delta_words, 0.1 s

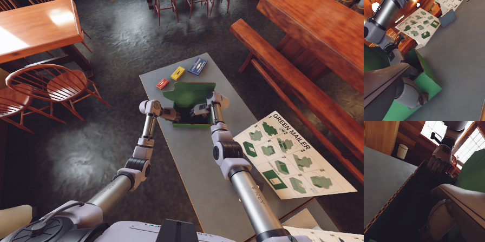R 114 795 340, -1 100 -6, -99 0 13, 58, tips 15 10 124, 24 84 125, 5 80 125, -14 85 121, -36 85 109. L -64 780 312, 12 99 7, -99 12 5, 19, tips 14 -45 122, 23 -79 125, 5 -80 124, -14 -78 121, -35 -78 109. Base. Head 8 68. Camera 1613, 0 93 37, 100 0 0

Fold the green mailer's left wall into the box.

R right 3 down 8 near 6 tipnear 1 tipright 1 open 2t500500500m500505503r500500500l500500500 L right 3 near 2 tipaway 0 close 15t506470482i498520496m500506499r500504499l500499500 B500500500 E499500
